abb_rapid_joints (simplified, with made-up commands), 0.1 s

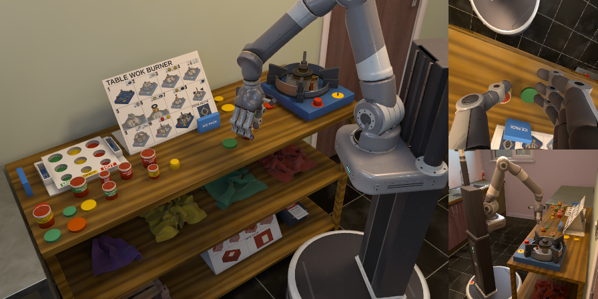R joints 59 17 30 121 -21 51 -85, 438 -226 94, 3 5 -100, 69 72 5, 49, tips 0 -37 176, 30 35 178, 0 35 178, -30 35 178. Torso joints 741. Base. Camera 619 1108 1010, -5 -80 -60, -100 9 -4
MoveAbsJ [59.2,17.5,29.5,121.2,-21.1,50.9,-85.0], v10, fine, tool0;
g_MoveTo 48.7;
Set_thumb [0.0,-37.0,175.7];
Set_index [30.3,34.7,178.4];
Set_middle [0.0,35.0,178.2];
Set_ring [-30.3,34.9,178.2];
Set_torso [740.8];
Set_base [0.0,0.0,0.0];

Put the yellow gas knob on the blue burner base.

MoveAbsJ [53.2,21.8,29.0,115.8,-23.4,51.5,-78.6], v300, fine, tool0;
g_MoveTo 48.8;
Set_thumb [0.0,-37.2,175.7];
Set_index [30.3,34.8,178.3];
Set_middle [0.0,35.1,178.2];
Set_ring [-30.3,35.0,178.2];
